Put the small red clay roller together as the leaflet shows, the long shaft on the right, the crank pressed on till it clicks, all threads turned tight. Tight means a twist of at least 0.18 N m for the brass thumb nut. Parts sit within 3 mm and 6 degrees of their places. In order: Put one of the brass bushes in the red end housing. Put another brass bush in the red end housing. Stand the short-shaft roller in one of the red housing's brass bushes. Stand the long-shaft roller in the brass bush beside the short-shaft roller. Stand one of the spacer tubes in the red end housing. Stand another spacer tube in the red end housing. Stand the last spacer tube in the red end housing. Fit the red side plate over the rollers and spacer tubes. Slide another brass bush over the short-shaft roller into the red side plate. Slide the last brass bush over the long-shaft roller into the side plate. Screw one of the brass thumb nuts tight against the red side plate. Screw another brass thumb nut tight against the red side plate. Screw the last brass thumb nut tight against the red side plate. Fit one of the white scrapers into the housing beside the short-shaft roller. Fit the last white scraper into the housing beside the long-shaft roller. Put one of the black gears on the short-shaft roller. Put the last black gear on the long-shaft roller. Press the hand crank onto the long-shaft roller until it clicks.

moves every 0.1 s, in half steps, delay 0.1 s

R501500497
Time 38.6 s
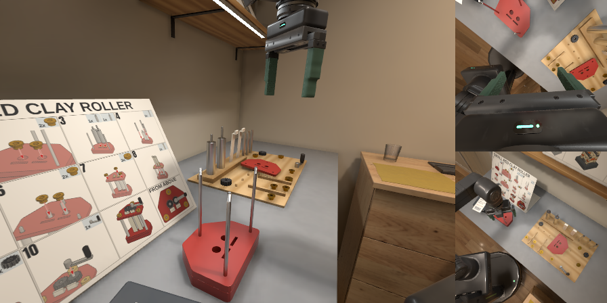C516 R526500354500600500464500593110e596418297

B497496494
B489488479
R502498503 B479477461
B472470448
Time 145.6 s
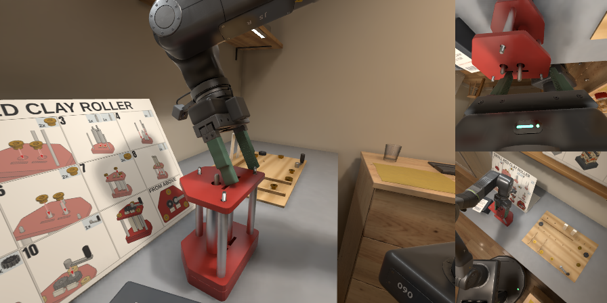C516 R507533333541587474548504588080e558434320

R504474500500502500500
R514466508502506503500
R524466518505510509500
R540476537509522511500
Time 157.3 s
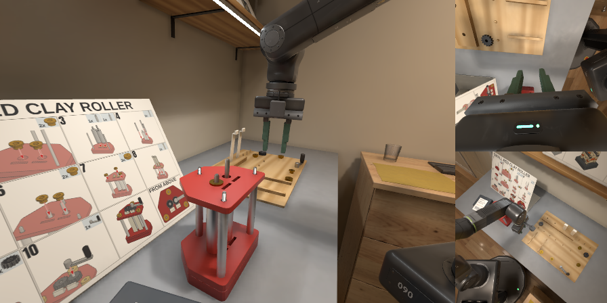C516 R530535379500600499594500467033e586423328

R566536610502530499500
R567536612502530499500
R567538612502530499500
R566538610503530501500
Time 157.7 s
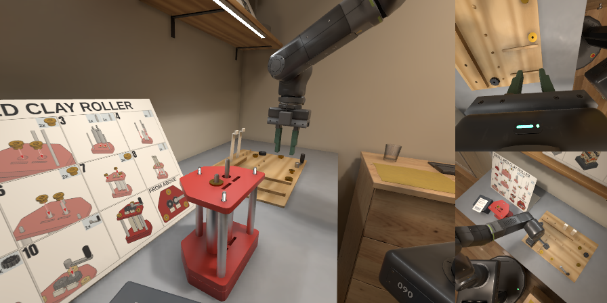C516 R544543403500600499584500446033e583427342

R564542606503528501500
R559546598502526499500
R543552574502520499500
R527552547502512499500
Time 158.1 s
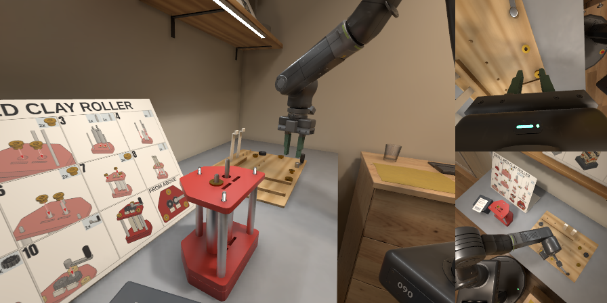C516 R558552426500600500571500430033e583434359

R512540521
R503524505
R499510498
hold
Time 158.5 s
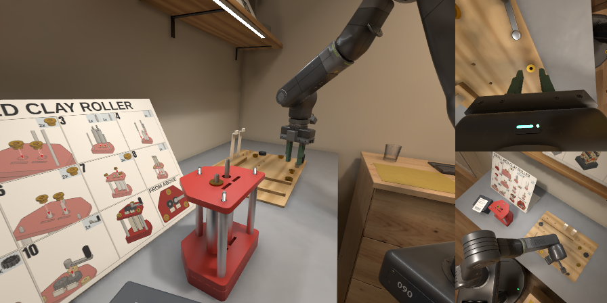C516 R562560432500600500567500426033e581439367

hold
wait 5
R500506496500502500500
R500514496
R499524498
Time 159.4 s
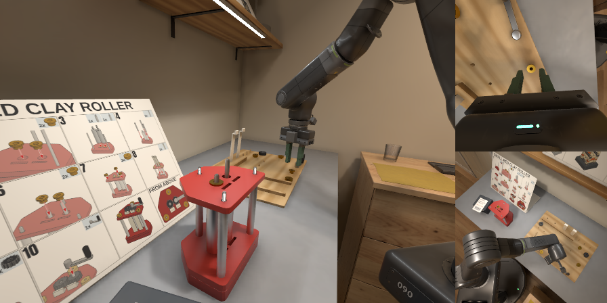C516 R561561432500600500567500426033e581439367

R499528498
R501524497
R501514497501500502466
R500506500
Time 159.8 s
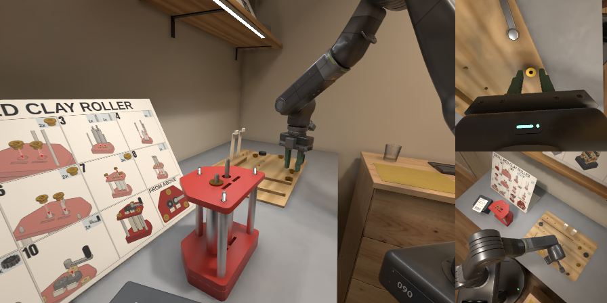C516 R561567432500600500567500426033e579441370

R500504500
hold
R501500497
hold
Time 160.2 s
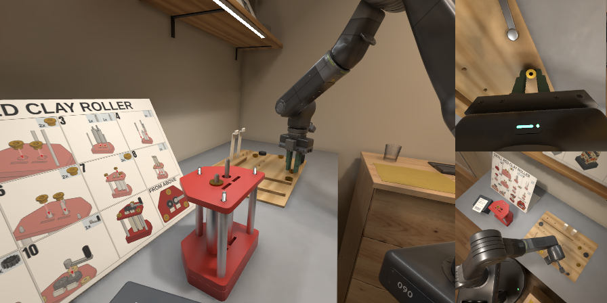C516 R561568432500600500567501426021e579442370

hold
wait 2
R501486497
R500472496
R491452484500496500500
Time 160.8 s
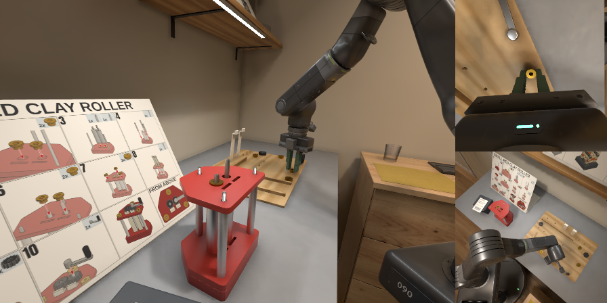C516 R561566432500600500567500426021e579441370

R478438466500492500500
R461434437500484500500
R447440413499478498500
R439446399499476498500
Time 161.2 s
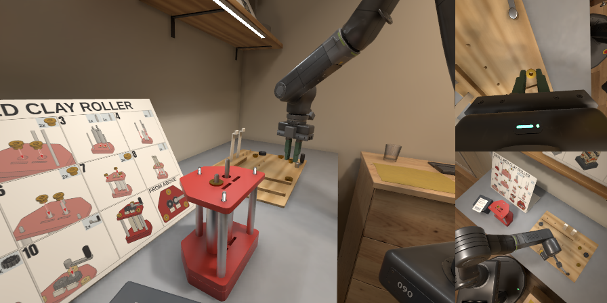C516 R555554422500600501573501432021e581435360

R437450395498474501500
R436452394498474501500
R436452394498474501500
R434452395498472501500
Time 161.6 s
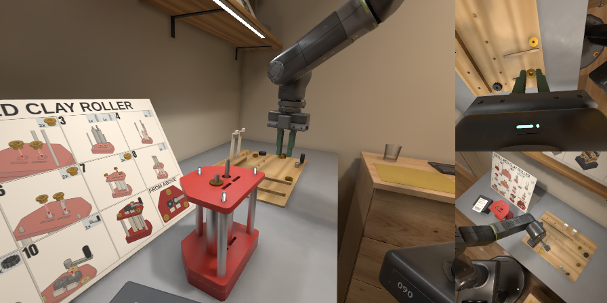C516 R542543400500600500585500447021e582427342

R436454394498472501500
R435454392498474501500
R435452392498474501500
R433452393500474500500
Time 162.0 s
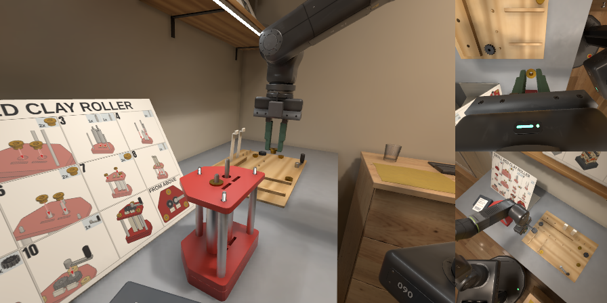C516 R528533377500600500594500465021e585423328

R434452395500474500500
R434452395498474501500
R434452395498474501500
R434456395498472501500
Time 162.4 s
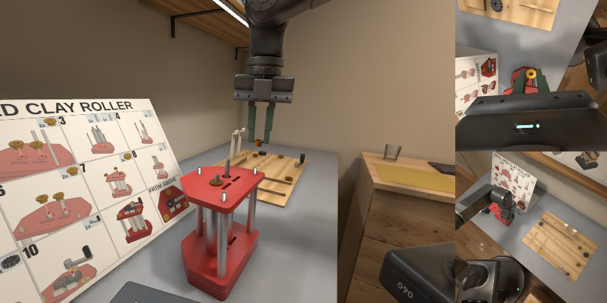C516 R514523355500600501599500483021e588421319

R437462400498474501500
R448476414497480499500
R459494433497484499500
R474514459498490501500
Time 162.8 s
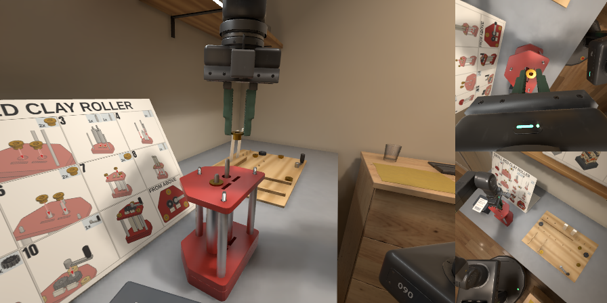C516 R502516335500600500600500500021e585422314

R488526479500494500500
R496524493
R501518497
hold
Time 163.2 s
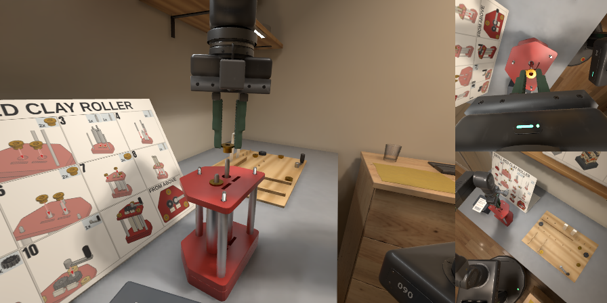C516 R499521331501600500600499504021e581423312

R503502501
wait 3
R502498499
hold
R503498501
hold
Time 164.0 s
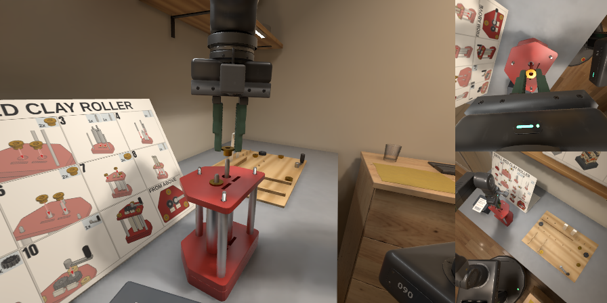C516 R499522331500600500600500504021e580423313

hold
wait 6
R502500499501500502500
R502502499
R502508499
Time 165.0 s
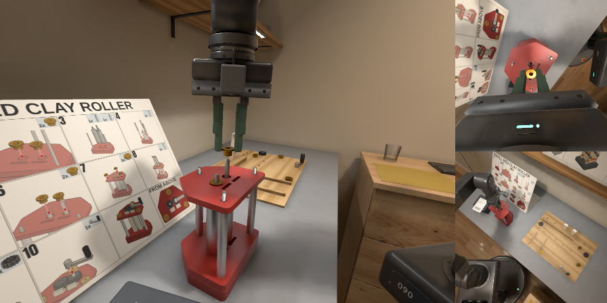C516 R499522331500600500600500504021e581423313

R502514499
R502522499
R501528502
R501528502
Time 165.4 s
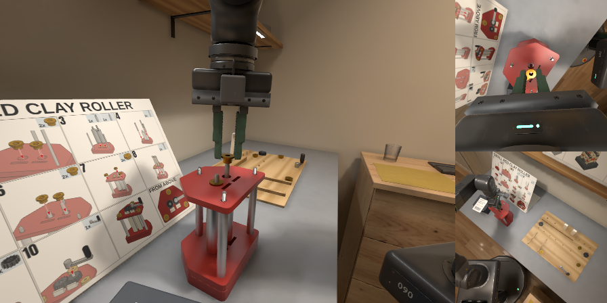C516 R499526331500600500600500504021e579423313

R501526502
R502518499
R502512499
R502508499
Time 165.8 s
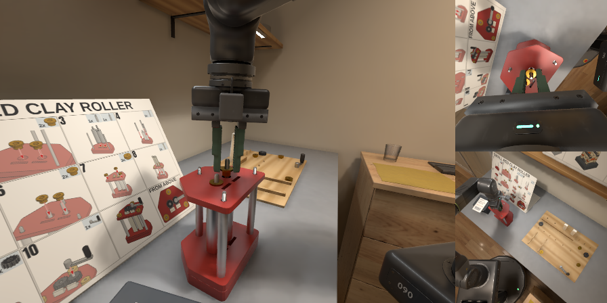C516 R499531331500600500600500504021e576424313

R503506501
hold
R502504499
R502504499
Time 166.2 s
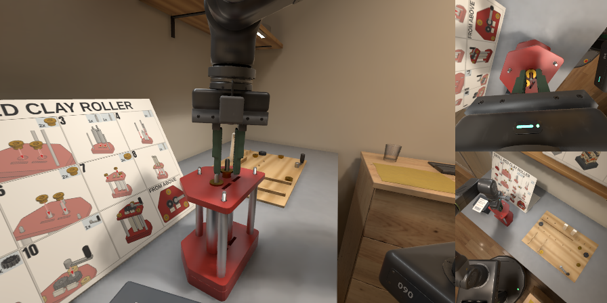C516 R499532332500600500600500504021e576424313

hold
hold
R502500499
R502496499
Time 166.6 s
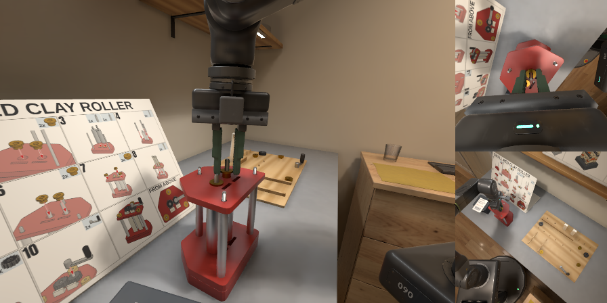C516 R499532332500600500600500504021e576424313

R502494499
R502490499
hold
hold
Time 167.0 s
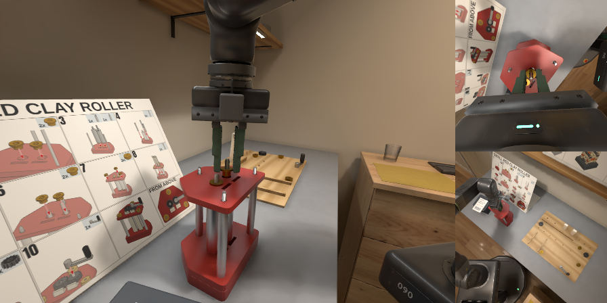C516 R499531331500600500600500504021e576424313

hold
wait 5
R503500501511500503500
R503502501521500504500
R502504499518500503500
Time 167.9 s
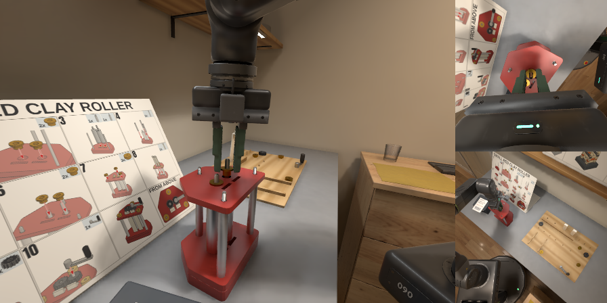C516 R499531332499600505600501504021e577424312

R500506500
R501506502
R503506501
R503504501
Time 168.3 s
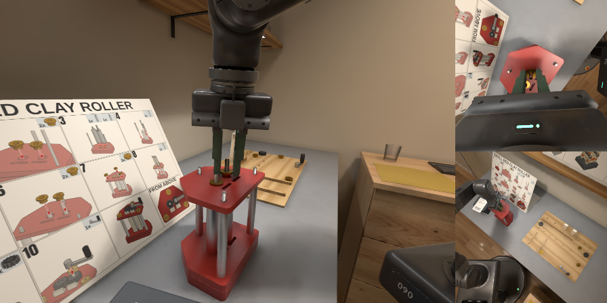C516 R499532332498599511600502504021e577424311

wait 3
R502498499500500500510
R502498499500500500507
hold
hold
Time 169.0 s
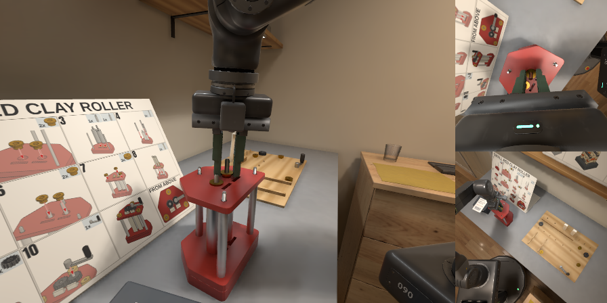C516 R499533332498599511600502504021e577424311

hold
hold
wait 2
R503488501
R502476503500498500500
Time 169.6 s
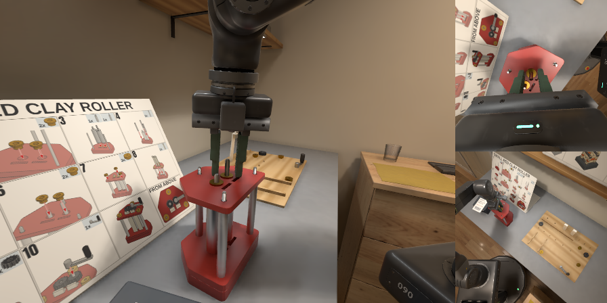C516 R499533332498599511600502504028e577424311

R500470516498492501500
R501472534498484501500
R512482560497466499500
R527496579499448498500
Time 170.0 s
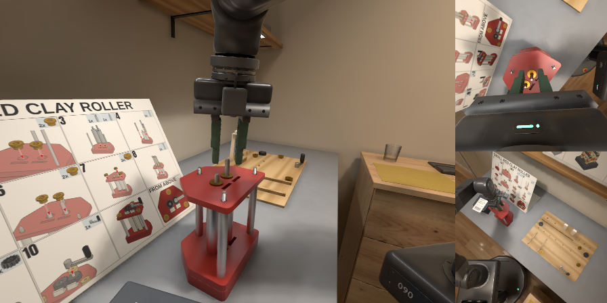C516 R499527335497599510599502511028e579423312

R543512586499434498500
R556524585499426498510
R563528586499422498500
R566528582499420498500
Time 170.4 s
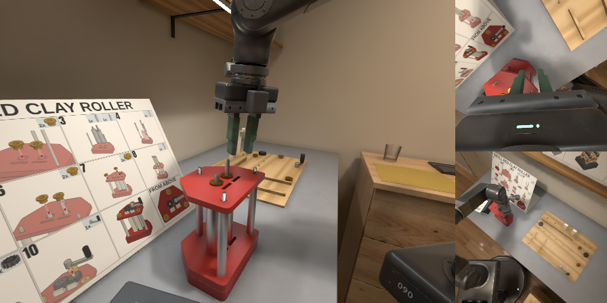C516 R507529353494600506584501554028e583422318

R566530582498420497500
R568530581500422496500
R568532581501422497500
R568532581502422496500
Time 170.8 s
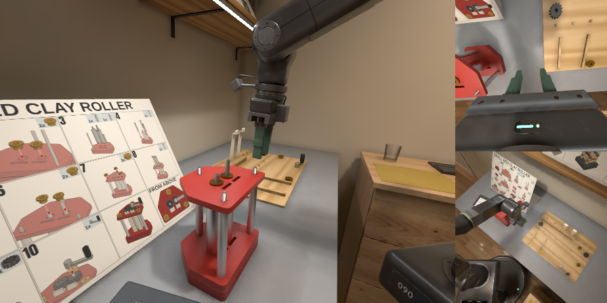C516 R521536371494600501541502591038e584423325

R566532582502420496500
R565530580502420496500
R566532582502422496500
R566534582504422495500
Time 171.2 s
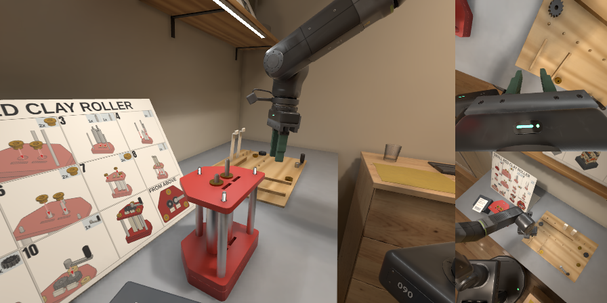C516 R535543389496600498483501599038e583425335

R565538580505422497500
R562542575503426498500
R548548560503442498500
R530550540503462498500
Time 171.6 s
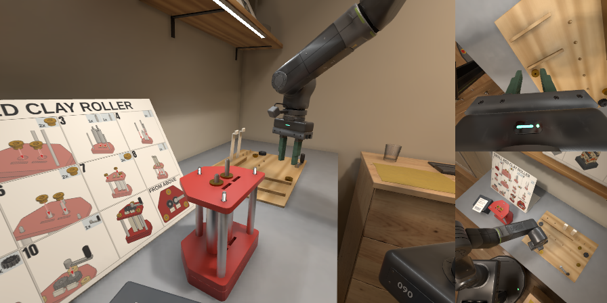C516 R549552407499600498433500574038e581429348

R514538517503480498500
R505522504
R502510499
hold
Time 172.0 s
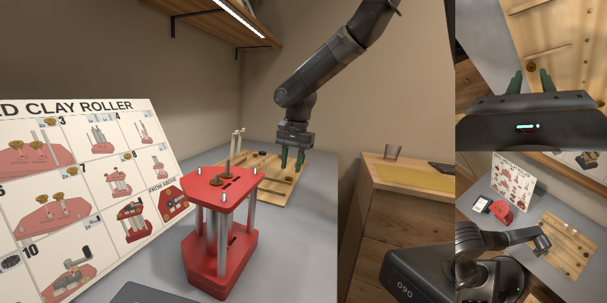C516 R553560412500600500421500561038e579433355

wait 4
R499498498
hold
R499500498
hold
hold
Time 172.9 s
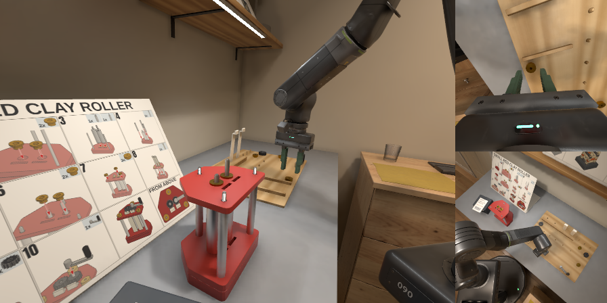C516 R553560412500600500421500561038e578433355

R501506497
R501516497500498500500
R501528497
R501534497
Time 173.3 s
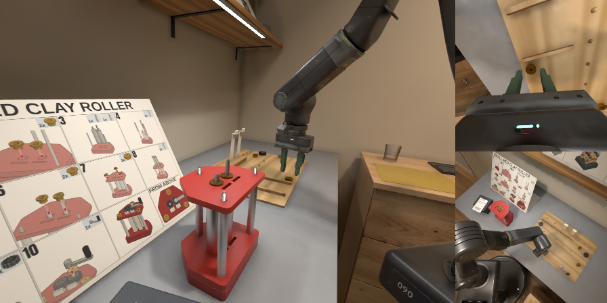C516 R553563412500600500420500561038e578434356

R502530499
R502520499500500500462
R501510497
hold
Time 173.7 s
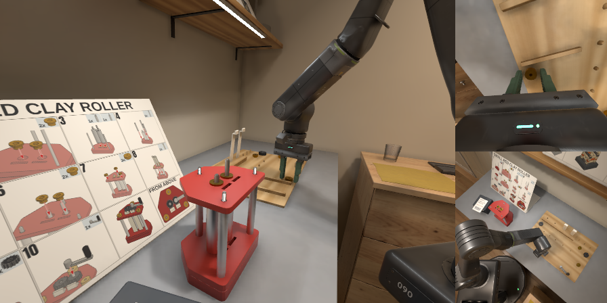C516 R553569412500600500420500560038e575437359

R501500497
hold
hold
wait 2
R500486500
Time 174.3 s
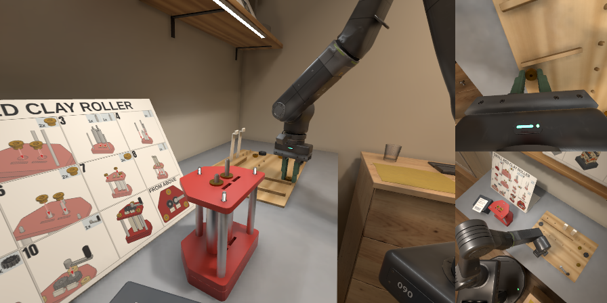C516 R553569412500600500420500560025e575437360

R498470497
R489452485502492499500
R479442471500480500500
R459440450500464500500
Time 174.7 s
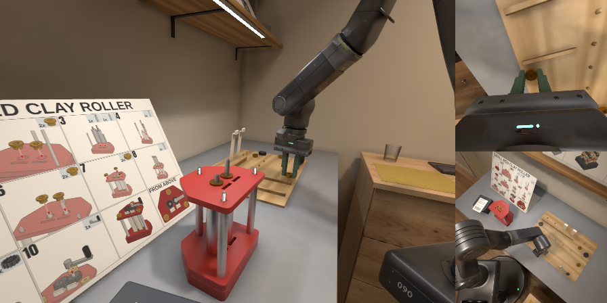C516 R552563411500600500419500559025e577434356

R444444431500450500500
R435450420500444500500
R435454420498444501500
R435456420498442501500
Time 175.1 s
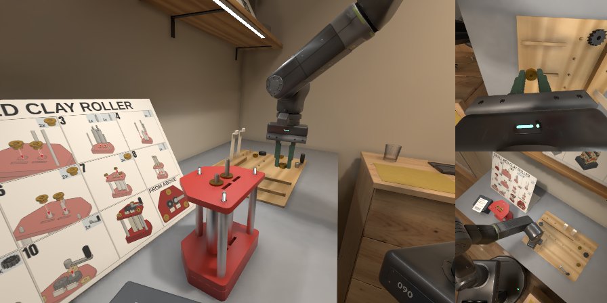C516 R541551398500600501404500529025e578428343

R435458420498442501500
R432458419498442501500
R432458419498442501500
R434458418500442500500
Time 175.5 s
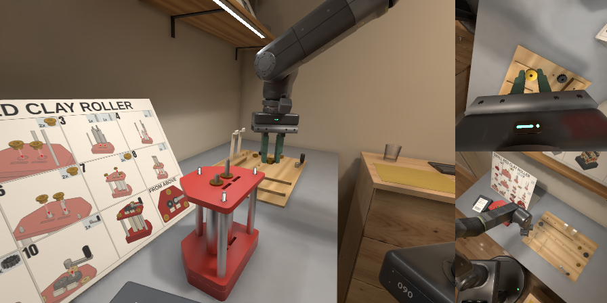C516 R527542381500600500401500486025e579425332

R435458420500444500500
R435458420498444501500
R433458421498442501500
R434460418498442501500
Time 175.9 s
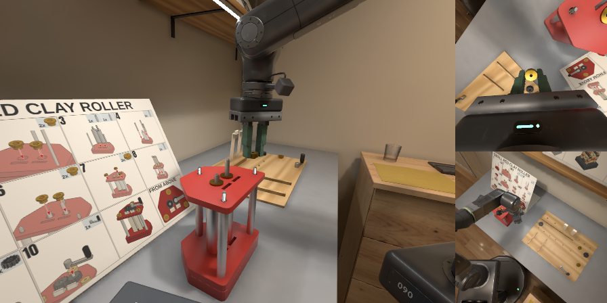C516 R513534363501600500416501446025e579424323

R434460418498442501500
R435462420498444501500
R437466423498444501500
R444478431500450500500
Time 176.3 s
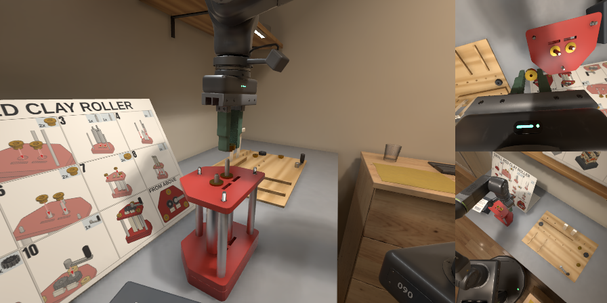C516 R498525346500600500446500416025e576425317

R455494443500460500500
R471512461498474501500
R485524481498486501500
R497524495
